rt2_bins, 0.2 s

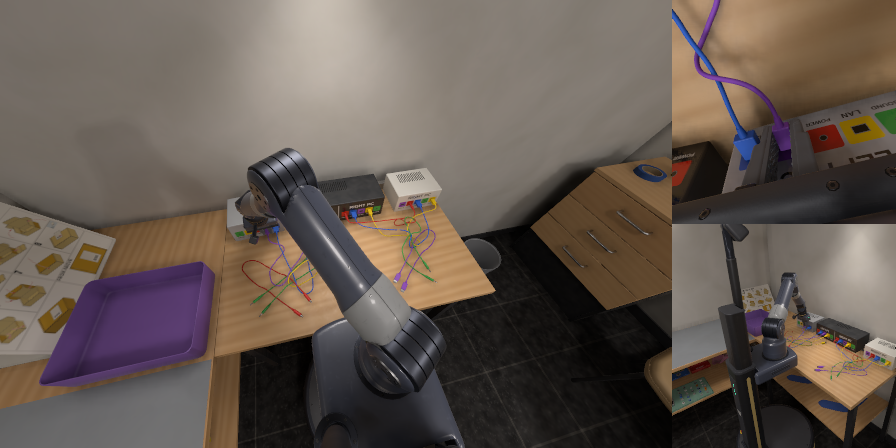R 573 302 48, 26 1 -97, -7 100 -1, 15. Base. Head -12 53. Camera 14 140 770, 59 -12 -80, -20 -98 0

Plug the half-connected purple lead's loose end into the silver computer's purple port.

0 127 128 129 129 127 127 198 128 128 128 128 128
